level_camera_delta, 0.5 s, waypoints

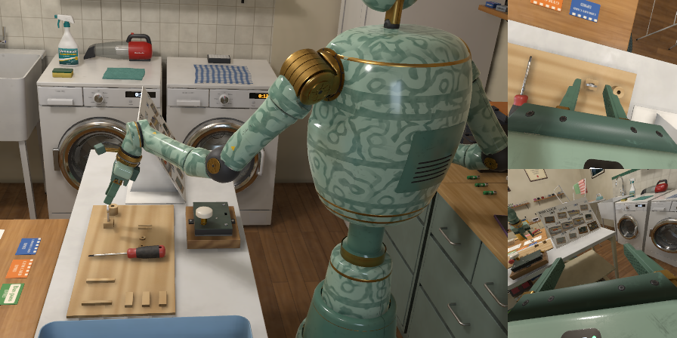R 376 714 1834, -93 14 35, 35 1 94, 110. L -364 800 1513, -42 91 -5, -14 0 99, 42. Base. Camera 910, 3 41 91, 100 -6 0

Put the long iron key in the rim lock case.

R500500500 L499536501500500500500
